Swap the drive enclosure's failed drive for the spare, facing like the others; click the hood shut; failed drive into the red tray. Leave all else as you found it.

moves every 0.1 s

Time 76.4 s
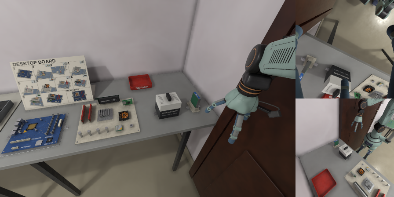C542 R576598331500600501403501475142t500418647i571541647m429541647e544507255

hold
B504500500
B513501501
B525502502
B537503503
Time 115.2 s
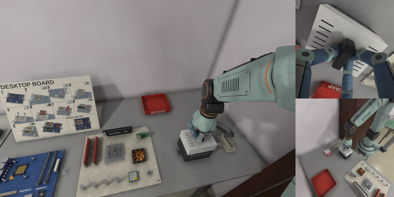C542 R553623332503600501402503482009t500484644i505510642m495510641e546509262

R500502500t500524486i478483480m522483481
R500501500t500509496i492493495m508493495
Rt500499500i501500500m499500500
Rt500497500i502501500m498501500
Rt500496500i504502500m497502500
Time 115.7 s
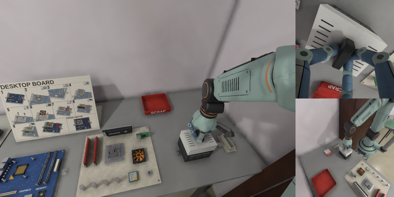C542 R553622331503600500402503482013t500481645i507511642m493511642e546508262

Rt500489501i513504503m488504503
Rt500486502i515505504m485505504
Rt500485502i514503503m486503503
Rt500488502i511502503m489502503
Ri510501502m489501502
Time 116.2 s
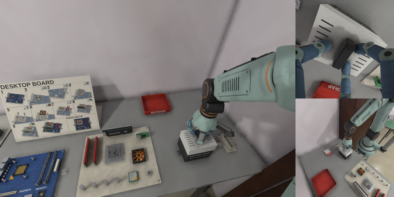C542 R553622331503600500402503482041t500465646i521514645m479514645e546508262

Rt500499500i504500501m496499501
Rt500510498i493495498m506495498
Rt500520494i481488491m519488491
Rt500527489i471483482m529483482
R500499500t500519492i479487486m521487486
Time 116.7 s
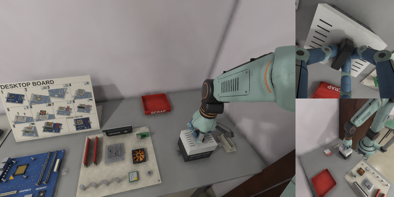C542 R553623331502600500402502482011t500481642i507508639m493508639e546509262

R501490500t500501499i497495497m503495497
R503481502t500478505i525511508m475511508
R510474511501500498500t500462505i543521508m457521508
R519474521502500495500t500464503i544522504m456522504
R526486531502500492500t500480500i529515499m470515499
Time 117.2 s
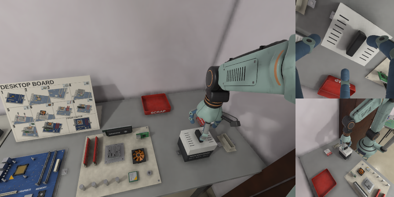C542 R559613338507600502402508482095t500444647i547528647m453528647e545508260

R532496538502500490500i511505499m489505499
R534503541502500490500i502501500m498501500
R534507541502500489500i499499500m502499500
R533515540503499488500
R529523537503499488500
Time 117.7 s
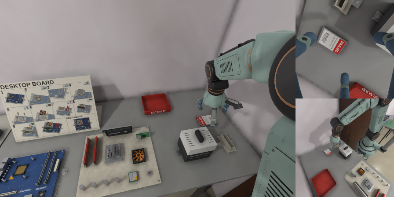C542 R576615357525597504405525482104t500440647i552530646m448530646e548514278

R525532535503500487500
R521538532503500488500
R518539529503499488500
R516537525503499489500
R511529519503500492500
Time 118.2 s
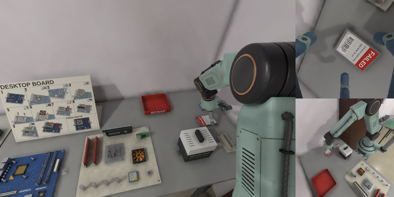C542 R589636375546588508413547483104t500440647i552530646m448530646e551527299

R507519512502500495500
R503509505
hold
hold
hold
R500505500
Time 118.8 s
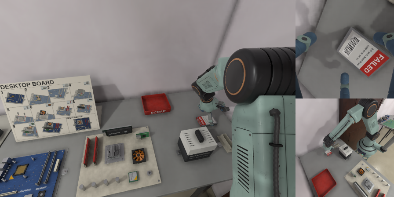C542 R591639377549587509415550484104t500440647i552530646m448530646e551531304

R500511500
R500515500
R500516500
R500515500
R500511499
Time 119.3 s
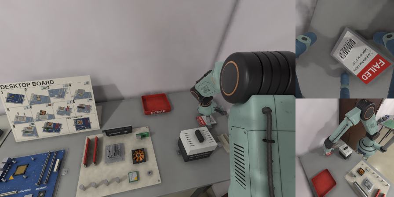C542 R591646377549587509415550484104t500440647i552530646m448530646e551534307

R500506499
R501504500m500501501
Rt500505500i493498501m507498501
R501504500500499499500t500511500i488495501m512495501
Rt500511500
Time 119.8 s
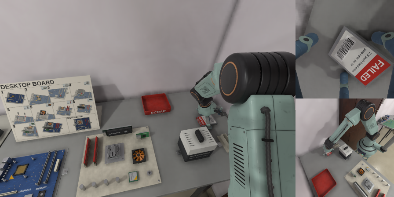C542 R590647377548587510415549484095t500445647i549526646m451526646e551534308

Rt500508500i489495500m512495500
Rt500504500i495499500m505499500
Rt500503500i499502500m505499500
Rt500501500i499501500m501501500
Rt500508498i487495498m513494498
